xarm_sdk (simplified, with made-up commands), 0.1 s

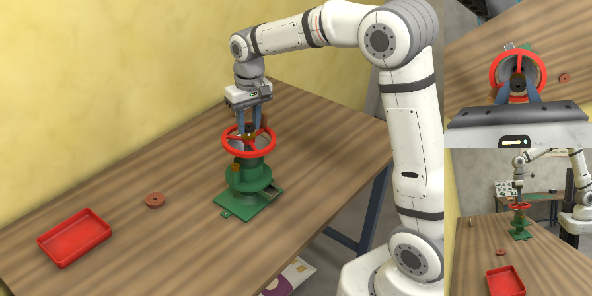R 166 -486 1069, 0 1 -100, 100 -2 0, 32. Base. Camera 644 321 1709, -35 -72 -60, -88 46 -3
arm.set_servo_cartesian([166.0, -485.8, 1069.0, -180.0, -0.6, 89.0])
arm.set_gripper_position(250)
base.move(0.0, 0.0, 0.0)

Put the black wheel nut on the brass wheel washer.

arm.set_servo_cartesian([166.0, -485.8, 1066.8, -179.9, -0.6, 88.9])
arm.set_gripper_position(0)
base.move(0.1, 0.0, 0.0)
